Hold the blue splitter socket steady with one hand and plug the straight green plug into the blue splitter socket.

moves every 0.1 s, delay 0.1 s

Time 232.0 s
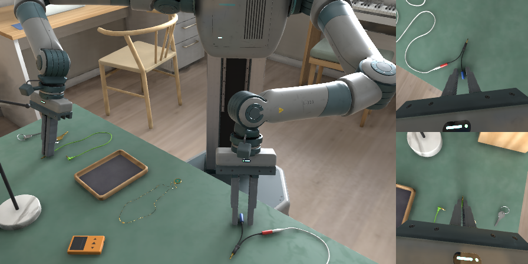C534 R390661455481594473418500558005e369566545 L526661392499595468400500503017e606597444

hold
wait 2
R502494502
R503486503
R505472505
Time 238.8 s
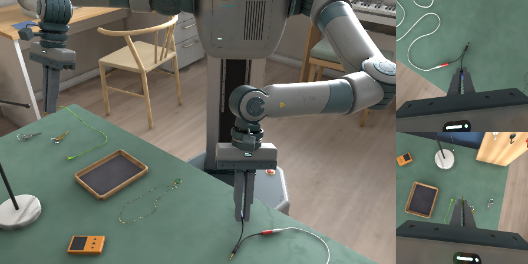C534 R399625459483594470417503556005e369568552 L526657391497593465400495494008e608597444

R550445487494488493500 L497495499494486510500
R560446483493485493500e505468476 L498496498494486510500
R563455480494483496500e509439478 L498497499495486511500
R560467479496482498500 L498497498495485511500
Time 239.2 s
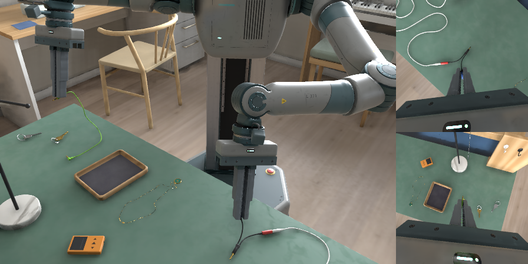C534 R412611455492593465412510547005e369564547 L524655391493591458404483478008e610600445

R562471477496480500500 L497496498495486511500
R564473475497479501500 L497496498495486511500
R562480474498479501500 L498496498495486512500
R558486473498479501500 L498496499496487512500
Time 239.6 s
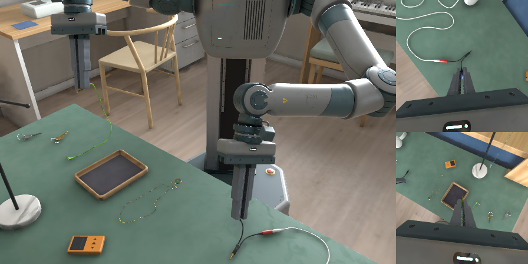C534 R431602448500592460405512528005e374542538 L523654389489587452412469464008e612604447

R556488471498478499500 L497496499496487512500
R555489470498477498500 L497495498496487512500e503512505
R555489468499476496500 L498496499496487512500e503513505
R554490466499476494500 L498496499496487512500e503514506
